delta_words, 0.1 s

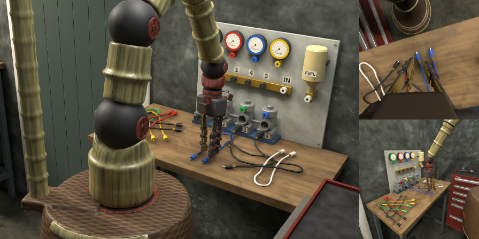R 121 696 1394, -1 100 -9, -70 6 71, 30. Base. Camera 746, 1 39 92, 100 -3 0

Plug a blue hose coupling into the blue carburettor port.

R down 21 near 3 tipaway 0 B500500500
